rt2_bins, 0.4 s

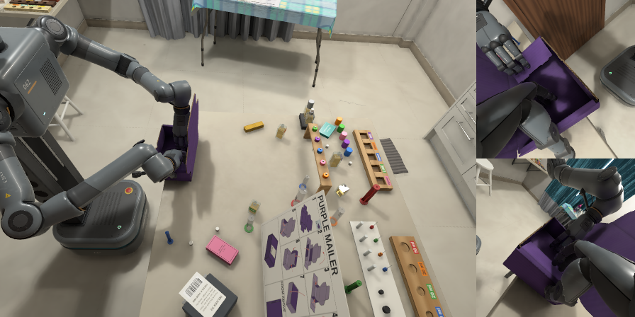R 541 -146 64, 15 10 -98, 3 99 11, 41, tips 18 22 123, 27 81 125, 6 79 124, -16 80 121. L 540 51 36, 3 33 -94, 2 94 33, 94, tips 17 9 123, 29 -102 125, 6 -102 124, -18 -102 121. Base. Camera 719 -745 941, 6 60 -80, 100 -2 6

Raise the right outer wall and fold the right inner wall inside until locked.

0 128 129 106 103 130 124 243 128 138 124 127 119 126 128 120 127 129 120 128 128 128 128 128 128 128 0 128 128 128 128 128 128 128 128 129 128 128 128 128 128 128
